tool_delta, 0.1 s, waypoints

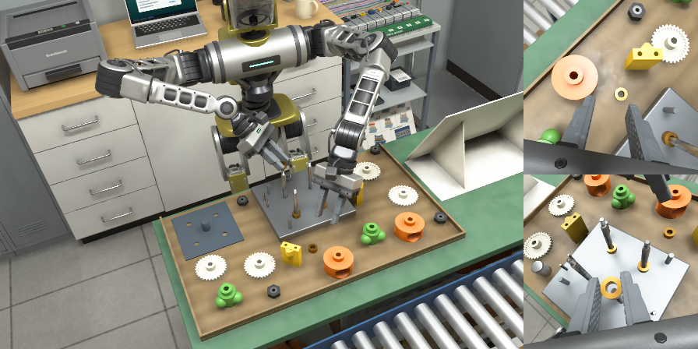R -32 902 1063, 64 72 -28, -40 0 -92, 23. L 75 940 893, -29 88 -37, -78 0 63, 35. Base. Camera 1065, -6 66 75, 100 9 0

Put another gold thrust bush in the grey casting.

R487500513500500500489 L500500500499500501500 B500500500
